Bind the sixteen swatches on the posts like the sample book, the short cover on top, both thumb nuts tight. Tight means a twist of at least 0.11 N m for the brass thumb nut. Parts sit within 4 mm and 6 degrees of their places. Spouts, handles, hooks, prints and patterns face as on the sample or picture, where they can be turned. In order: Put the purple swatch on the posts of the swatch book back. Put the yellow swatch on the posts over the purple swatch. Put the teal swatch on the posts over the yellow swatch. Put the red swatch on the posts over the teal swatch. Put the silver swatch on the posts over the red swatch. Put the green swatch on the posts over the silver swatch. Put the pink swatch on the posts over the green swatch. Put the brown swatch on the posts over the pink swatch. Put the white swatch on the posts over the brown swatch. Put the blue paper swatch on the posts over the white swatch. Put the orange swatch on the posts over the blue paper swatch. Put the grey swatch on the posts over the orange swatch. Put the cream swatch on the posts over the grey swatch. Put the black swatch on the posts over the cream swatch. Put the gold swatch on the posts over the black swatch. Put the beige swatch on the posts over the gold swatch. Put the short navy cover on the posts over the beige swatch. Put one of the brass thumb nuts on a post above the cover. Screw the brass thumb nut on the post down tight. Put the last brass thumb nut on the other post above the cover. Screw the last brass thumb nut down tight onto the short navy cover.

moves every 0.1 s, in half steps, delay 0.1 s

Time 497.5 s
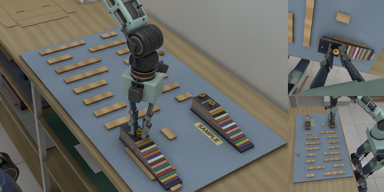C537 R512701483501600501586499449020e456580527

R500504500500606500500
R500504500500606500500
R500504500499604502500
R500504500499602502500
R500504500500588500500
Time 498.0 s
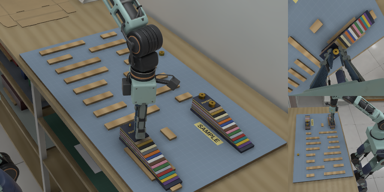C537 R512701483501600500503500400020e458586535

R500502500500568500500
R500502500500538500500
hold
hold
hold
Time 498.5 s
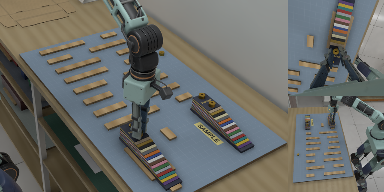C537 R512701483501600500453501412020e458590539

hold
R500502500500500500510
R500502500500500500508
hold
hold
R500500500500484500500e499502502
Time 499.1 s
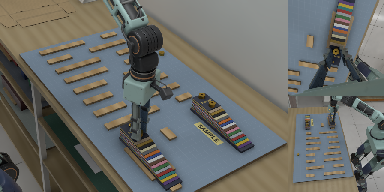C537 R512701483501600500453501412028e458590539

R500500500500456500500
R500500500500426500500
R499500497499402502500
R501500498499390502500
R502500501500384500500
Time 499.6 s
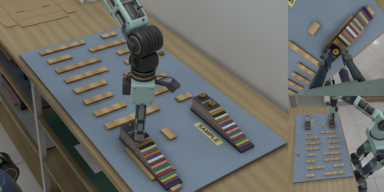C537 R512701483500600500514500401028e458587535

R500500500500384500500
R498500499500386500500
R500500500500384500500
R500498500500384500500e494480469
R500498500500384500500
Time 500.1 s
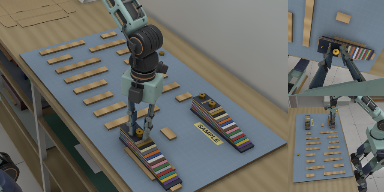C537 R513701483501600500595499469028e455579525

R499500502499386502500
R500500500500384500500
R500500500502384501500
R501500498499384502500
R502500501500384500500
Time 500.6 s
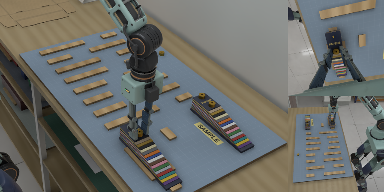C537 R512701483501600500571499571028e453574515

R500500500500384500500
R498500499500384500500
R500500500502384501500
R500500500499386502500
R500500500499384502500
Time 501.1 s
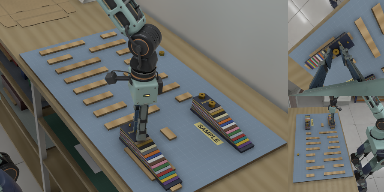C537 R513701483501600500468500595028e451571504

R499500502500384500500
R500500500502384501500
R500500500502384501500
R500500500500384500500
R500500500500384500500
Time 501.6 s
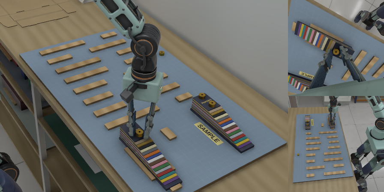C537 R513701483501600500401500514028e449571493

R500500500500386500500e494504469
R500500500500386500500
R500500500500396500500
R500500500500414500500
R500500500502442501488
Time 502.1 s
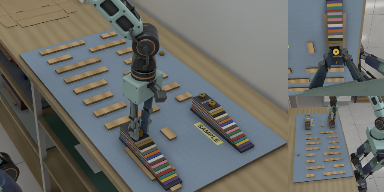C537 R513700483501600500438500422028e447572484

R500500500502474501500
hold
hold
R500500500500502500493
hold
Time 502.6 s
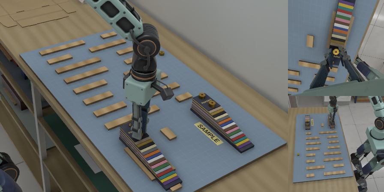C537 R513700483500600500453501412020e447573481

hold
hold
R500500500498528499500
R500500500498558499500
R500500500500582500500
R500500500500598500500
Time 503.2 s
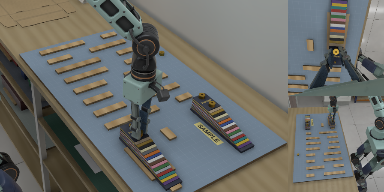C537 R513700483501600500435500424020e447572484

R500500500500606500500
R500500500500608500500
R500500500500608500500
R500500500498608499500
R500500500498608499500
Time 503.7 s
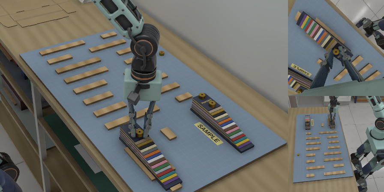C537 R513700483501600501401501512020e449571492

R500500500500608500500
R500500500500610500500
R500500500500608500500
R500500500500606500500
R500502500500608500500
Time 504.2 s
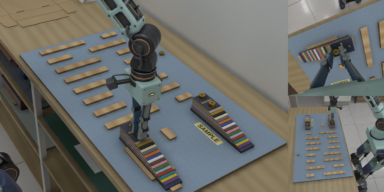C537 R513701483501600500460500592020e450571502

R500502500500608500500e510510544
R500500500500608500500
R500500500500608500500
R500502500500608500500
R500502500500608500500
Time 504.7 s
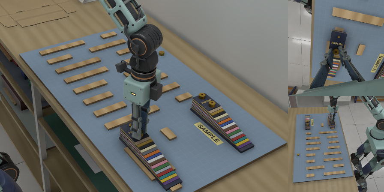C537 R513701483501600501559499581020e453574513

R500502500500608500500
R499502497498608499500
R499502497498606499500
R498502499500608500500
R498502499500608500500
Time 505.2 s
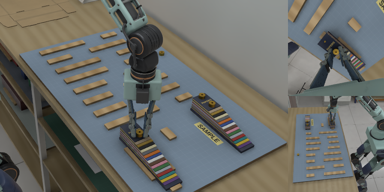C537 R513701483501600500600499491020e455578523

R498502499500608500500
R498502499500608500500
R498502499499608502500
R500502500499606502500
R500502500500608500500e508532536
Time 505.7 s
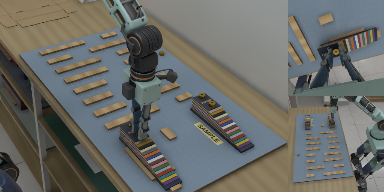C537 R512701483501600500543500410020e457583532

R500502500500604500500
R500502500500588500500
R500502500500568500500
R500502500500538500500
R500500500500512500500
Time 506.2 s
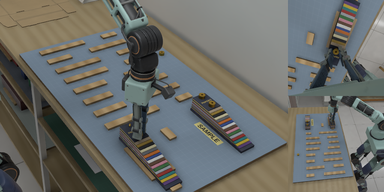C537 R512701483501600500458501409020e458590539

R500500500500502500500
hold
R500500500500500500510
R500500500500500500508
hold
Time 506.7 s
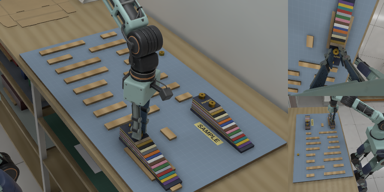C537 R512701483501600500453501412021e458590539

hold
R500500500500494500500
R500500500500470500500
R500500500500442500500
R500500500500412500500
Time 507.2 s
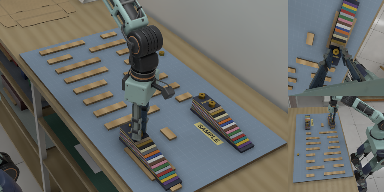C537 R512701483501600500468501405028e458590539

R500500500499394502500
R500500500500386500500e495476475
R500500500500384500500
R500500500500384500500
R501500498500384500500
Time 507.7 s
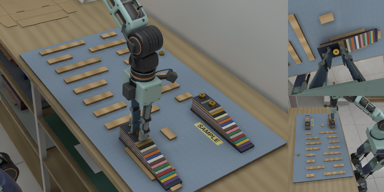C537 R512701483500600500564500423028e457583532

R500500500500384500500
R500500500500384500500
R500498500500386500500
R500500500500384500500
R500500500500384500500
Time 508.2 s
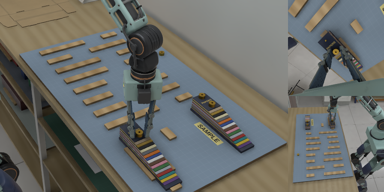C537 R513701483501600500597499523028e455577521

R500500500499386502500
R500500500499384502500
R500500500500384500500
R500498500500384500500
R500500500502384501500
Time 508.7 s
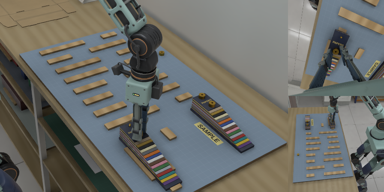C537 R512701483501600500523500597028e452573510

R500500500502384501500
R501500498500384500500
R500500500500386500500e493498471
R500500500500384500500
R500500500500384500500
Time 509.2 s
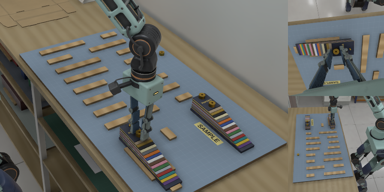C537 R513701483501600500423500564028e450571500

R500500500500386500500
R500500500500384500500
R500500500500384500500
R498500499500386500500
R500500500499388502500
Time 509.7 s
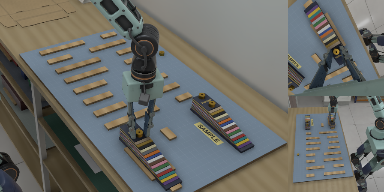C537 R513701483501600500408501460028e448571489

R500500500500406500500
R500500500500426500488
R500500500500458500500
hold
hold
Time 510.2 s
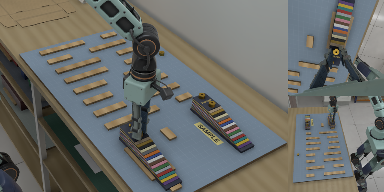C537 R513701483501600500453500412020e447572482

hold
hold
R500500500500500500493
R500500500500500500504
hold
hold
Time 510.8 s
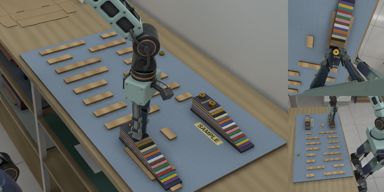C537 R513701483501600500453500412020e447572482

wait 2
R500500500500528500500
R500500500500558500500
R500500500500582500500
R499500502500598500500
R499500502500606500500
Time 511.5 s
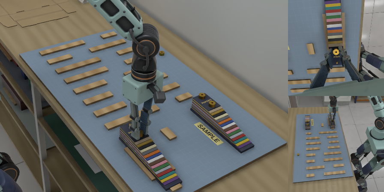C537 R513701483501600500423501436020e447572485

R499500502500608500500
R500500500500608500500
R500500500500606500500
R502500501500610500500
R502500501498608499500
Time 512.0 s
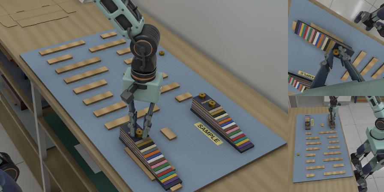C537 R513701483501600501406500533020e449571494

R502502501498606499500
R500502500500608500500e509504543
R500502500500608500500
R498500499500608500500
R498502499500608500500
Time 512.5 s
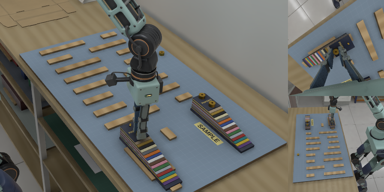C537 R513701483501600500480500598019e451572505

R498502499500608500500
R498502499500608500500
R498502499500606500500
R500502500499608502500
R500502500499608502500
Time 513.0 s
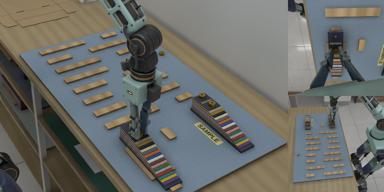C537 R513701483501600501574499567019e453574515

R498502499500608500500
R498502499498608499500
R498502499500608500500
R498502499500608500500
R498502499500608500500
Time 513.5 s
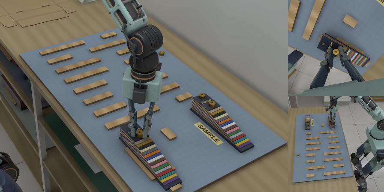C537 R512701483501600501596499472019e455579524

R500502500499608502500e510528541
R500502500499608502500
R500502500498608499500
R500502500498608499500
R500502500500604500500
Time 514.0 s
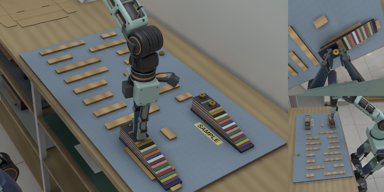C537 R512701483501600500524500403019e457585534

R500502500500590500500
R500502500500570500500
R500502500500538500500
R500502500500512500500
hold
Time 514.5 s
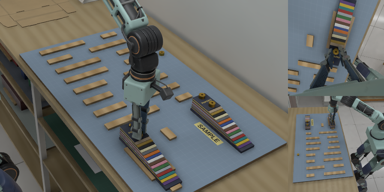C537 R512701483501600500454500411019e459590539

hold
R500502500500500500510
R500502500500500500509
hold
hold
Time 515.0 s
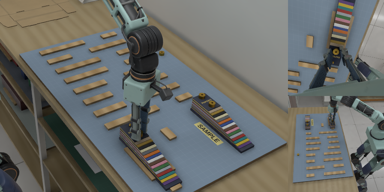C537 R512702483501600500453500412029e459590539

R500498500500484500500e500502500
R500500500500456500500
R500500500500426500500
R501500498500402500500
R499500497499388502500
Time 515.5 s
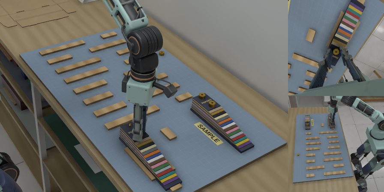C537 R512702483501600500483500401028e458589538

R500498500500384500500
R502498501500386500500
R500500500500384500500
R500500500500382500500e494480469
R500500500500384500500
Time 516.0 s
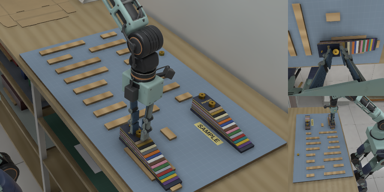C537 R512701483501600500579500439028e456581528

R499500502499386502500
R500500500499386502500
R501500498500384500500
R500500500500384500500
R500498500502386501500
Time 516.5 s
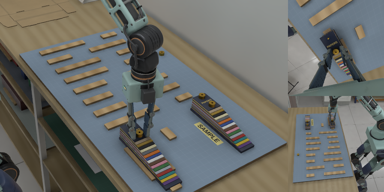C537 R513701483501600500590500544028e454576518

R500500500501384503500
R501500498500384500500
R500500500500386500500
R497500501500386500500
R500500500500386500500
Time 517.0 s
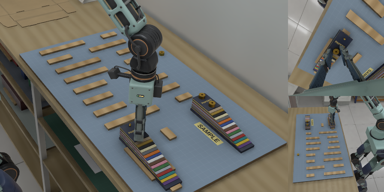C537 R513701483501600500501500600028e452572507

R500500500500384500500
R500500500502384501500
R500500500501384503500
R500500500500384500500
R500500500500386500500
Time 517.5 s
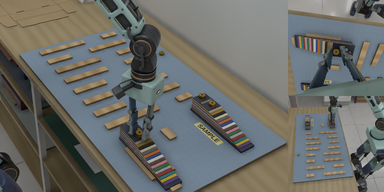C537 R513701483500600500411500546028e450571496

R500498500500386500500e494500469
R500500500500384500500
R499502502500384500500
R500500500500396500500
R500500500500416500500
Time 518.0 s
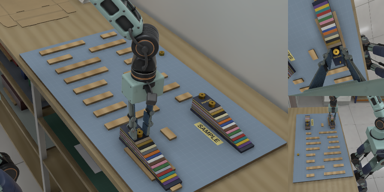C537 R513701483501600500420501441028e448572486

R500500500500444500485
R500500500502474501500
hold
hold
hold
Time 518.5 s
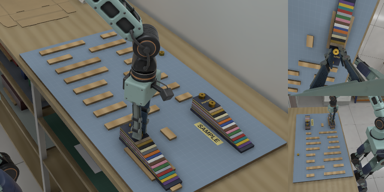C537 R513701483501600500454501411019e447573482

hold
hold
R500500500500500500490
hold
hold
hold
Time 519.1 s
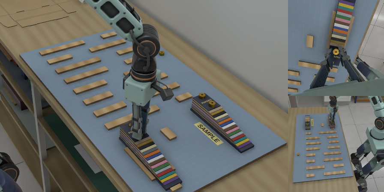C537 R513701483501600500453501412019e447573482

hold
R500500500500526500500
R500500500500556500500
R500500500498578499500
R500500500500594500500
R500500500500600500500
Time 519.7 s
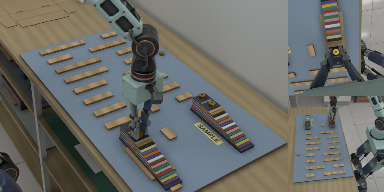C537 R513701483501600500419501442019e447572485

R500500500500602500500
R500500500500602500500
R500500500500602500500
R500500500500602500500
R500500500499602502500
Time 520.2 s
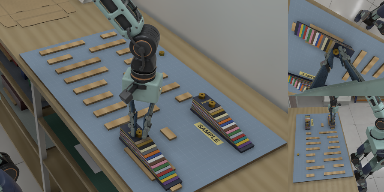C537 R513701483501600501406501535019e449571494

R500500500499602502500
R500500500498602499500
R500502500498600499500e508506540
R500502500500602500500
R500502500500602500500
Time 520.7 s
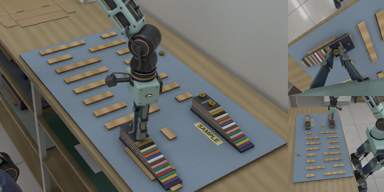C537 R513701483501600500477500597019e451572504

R501502498500600500500
R501502498500602500500
R501502498500602500500
R500502500500602500500
R500502500498602499500
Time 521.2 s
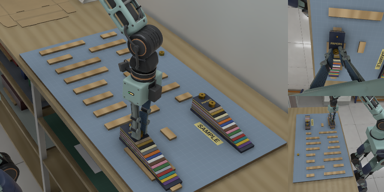C537 R513701483501600501567499574019e453574513

R500502500500602500500
R501502498500602500500
R498502499498602499500e508518540
R498502499498602499500
R498502499500602500500
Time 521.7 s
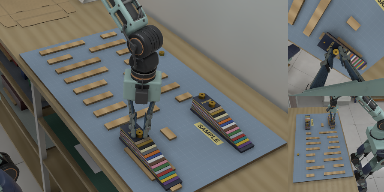C537 R512701483501600500599499486019e455578523

R498502499500602500500
R500502500500602500500
R500502500500600500500
R500502500500586500500
R498502499500566500500e504520527
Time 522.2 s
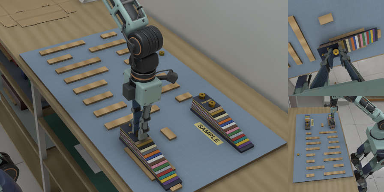C537 R512701483501600501546500411019e457583531

R498502499500550500500
R500502500499538502500
R500502500499524502500
R498502499500516500500
R500500500500498500500
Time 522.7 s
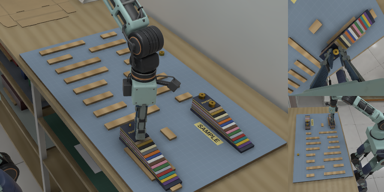C537 R512702483500600500510500400019e458587536

hold
hold
hold
hold
R500500500500498500513
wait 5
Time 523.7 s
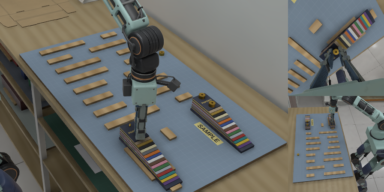C537 R512702483500600500512500401019e458587535

hold
hold
hold
R500494500
R500486500
R501476503500498500500
